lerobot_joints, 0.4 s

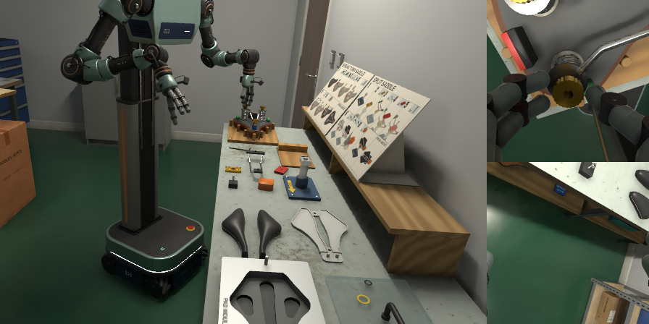R joints -28 26 143 7 -81 53, 379 -300 208, 55 -11 -83, 68 -51 52, 126, tips 0 -75 146, 12 74 147, -12 74 147. L joints -19 38 128 36 -102 119, 313 329 141, 0 0 -100, 11 -99 0, 30, tips 0 24 146, 12 -23 147, -12 -23 146. Torso joints 858. Base. Camera 1164 -1299 557, -42 83 -38, 87 49 9
{"right_j1.pos": -27.8, "right_j2.pos": 26.4, "right_j3.pos": 143.2, "right_j4.pos": 6.7, "right_j5.pos": -81.4, "right_j6.pos": 53.2, "right_grip.pos": 100, "right_thumb_x.pos": 0.0, "right_thumb_y.pos": -74.9, "right_thumb_z.pos": 145.6, "right_index_x.pos": 11.5, "right_index_y.pos": 73.7, "right_index_z.pos": 146.7, "right_middle_x.pos": -11.5, "right_middle_y.pos": 73.7, "right_middle_z.pos": 146.7, "left_j1.pos": -19.0, "left_j2.pos": 37.9, "left_j3.pos": 128.3, "left_j4.pos": 36.2, "left_j5.pos": -101.9, "left_j6.pos": 118.9, "left_grip.pos": 24, "left_thumb_x.pos": 0.0, "left_thumb_y.pos": 24.1, "left_thumb_z.pos": 145.5, "left_index_x.pos": 11.5, "left_index_y.pos": -23.4, "left_index_z.pos": 146.9, "left_middle_x.pos": -11.5, "left_middle_y.pos": -22.9, "left_middle_z.pos": 146.3, "t1.pos": 857.7, "forward.pos": 0.0, "left.pos": 0.0, "turn_left.pos": 0.0}

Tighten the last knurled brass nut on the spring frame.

{"right_j1.pos": -27.8, "right_j2.pos": 26.3, "right_j3.pos": 143.2, "right_j4.pos": 6.6, "right_j5.pos": -81.5, "right_j6.pos": 53.1, "right_grip.pos": 100, "right_thumb_x.pos": 0.0, "right_thumb_y.pos": -74.9, "right_thumb_z.pos": 145.6, "right_index_x.pos": 11.5, "right_index_y.pos": 73.6, "right_index_z.pos": 146.8, "right_middle_x.pos": -11.5, "right_middle_y.pos": 73.6, "right_middle_z.pos": 146.8, "left_j1.pos": -19.2, "left_j2.pos": 36.5, "left_j3.pos": 127.9, "left_j4.pos": 35.0, "left_j5.pos": -101.9, "left_j6.pos": 117.8, "left_grip.pos": 14, "left_thumb_x.pos": 0.0, "left_thumb_y.pos": 18.8, "left_thumb_z.pos": 145.1, "left_index_x.pos": 11.5, "left_index_y.pos": -16.4, "left_index_z.pos": 146.9, "left_middle_x.pos": -11.5, "left_middle_y.pos": -17.0, "left_middle_z.pos": 146.8, "t1.pos": 857.7, "forward.pos": 0.0, "left.pos": 0.0, "turn_left.pos": 0.0}
